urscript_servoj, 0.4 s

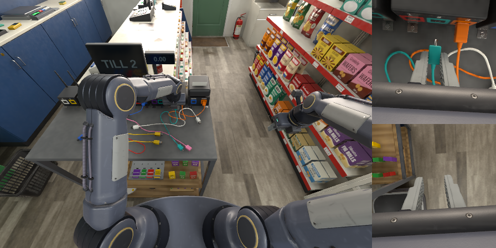R joints -3 1 -26 110 -13 43 -19, 415 -383 1010, 34 0 -94, 1 -100 0, 31. L joints -25 50 -11 76 -24 43 32, 622 57 927, 34 0 -94, 0 -100 0, 17. Torso joints 498. Base. Head 0 52. Camera 48 -1 1505, 62 0 -79, 0 -100 0
servoj([-0.0568, 0.0249, -0.4507, 1.9232, -0.2257, 0.7479, -0.3315]) # right
rq_move(183) # right
servoj([-0.4389, 0.8799, -0.1874, 1.3275, -0.4250, 0.7500, 0.5561]) # left
rq_move(216) # left
set_torso([0.498])
set_base([0.000, 0.000, 0.0000])
set_head([-0.0016, 0.9015])

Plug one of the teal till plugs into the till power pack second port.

servoj([-0.0567, 0.0259, -0.4507, 1.9224, -0.2252, 0.7480, -0.3317]) # right
servoj([-0.4163, 0.9234, -0.1744, 1.2449, -0.4139, 0.7826, 0.5278]) # left
rq_move(255) # left
set_head([-0.0031, 0.8994])
